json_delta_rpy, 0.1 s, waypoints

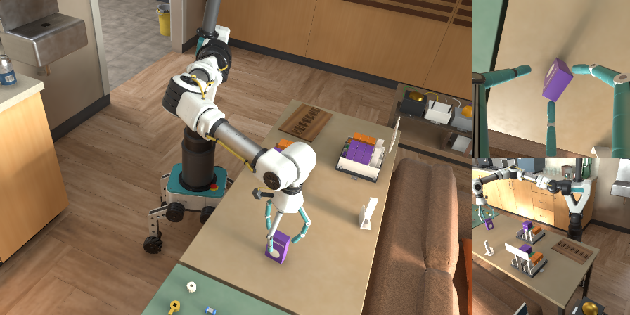R 344 -758 899, 0 0 -100, 46 89 0, 78, tips 0 -45 200, 40 23 200, -39 23 200. Base. Camera 211 -1506 1781, -1 78 -63, 99 8 8

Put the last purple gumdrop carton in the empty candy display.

{"arm": {"position": {"x": -0.1, "y": 0.2, "z": -1.0}, "thumb": {"thumb_x": 0.0, "thumb_y": -0.2, "thumb_z": 0.0}, "index": {"index_x": -0.7, "index_y": 0.0, "index_z": 0.0}, "middle": {"middle_x": 0.5, "middle_y": -0.4, "middle_z": 0.0}}}
